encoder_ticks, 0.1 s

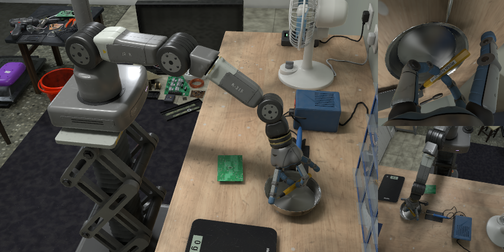R joints 12 80 42 -22 35 44, 618 -173 61, 36 -30 -88, 68 -56 47, 8, tips 0 -12 111, 88 0 115, 0 10 111, -91 0 113. Torso joints 290. Camera 557 -977 902, -21 75 -62, 98 21 -7
2179,2954,2525,1793,2450,2548,8,0,-12,111,88,0,115,0,10,111,-91,0,113,290

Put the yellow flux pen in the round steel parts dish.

2179,2958,2518,1794,2453,2544,0,0,-10,109,88,0,115,0,7,109,-92,0,113,290
